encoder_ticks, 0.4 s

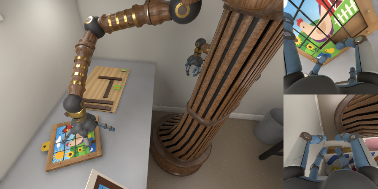R joints -1 -36 1 138 1 -102 -89, 265 -241 23, 0 0 -100, 1 100 0, 50, tips 0 -35 178, 35 0 179, 0 35 179, -35 0 179. L joints 36 76 119 101 -69 -65 19, 133 765 46, 0 0 -100, 96 -28 1, 45, tips 0 33 163, 136 0 165, 0 -31 164, -136 0 166. Torso joints 449. Base. Camera -363 755 785, 59 -41 -70, -56 -83 2
2034,1642,2061,3615,2058,885,1034,50,0,-35,178,35,0,179,0,35,179,-35,0,179,2453,2914,3407,3194,1265,1306,2263,45,0,33,163,136,0,165,0,-31,164,-136,0,166,449,0,0,2048

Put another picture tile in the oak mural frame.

2034,1642,2061,3615,2058,885,1034,49,0,-35,178,34,0,179,0,34,179,-34,0,179,2458,2908,3406,3192,1273,1308,2256,41,0,32,162,136,0,166,0,-29,163,-135,0,166,449,0,0,2048
